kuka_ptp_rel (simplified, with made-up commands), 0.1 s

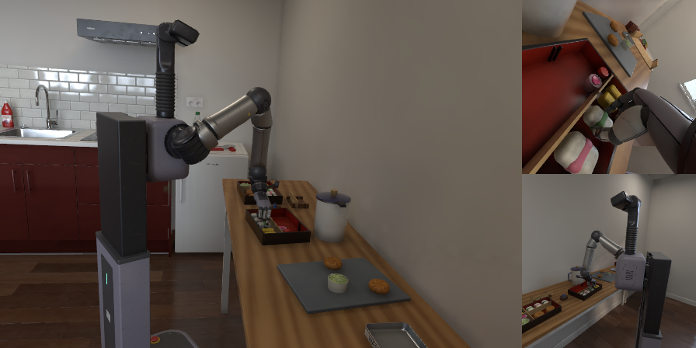R joints 129 8 11 121 115 53 -4, 353 -220 40, 0 0 -100, -38 -92 0, 17, tips 12 19 104, 13 60 105, 5 36 59, -8 35 52. Torso joints 819. Base. Camera -490 -1211 557, 61 75 -25, 78 -62 7

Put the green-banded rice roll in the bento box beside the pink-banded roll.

GRIP(13.4)
